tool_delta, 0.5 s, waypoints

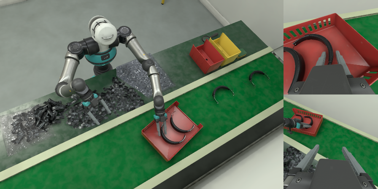R -107 1081 439, 53 73 -43, -61 -3 -79, 80. L 270 1325 436, 20 68 -71, -95 -5 -32, 34. Camera 1354, 9 87 48, 100 -10 0

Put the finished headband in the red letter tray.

R500499500499499502500 L549506441500500500540
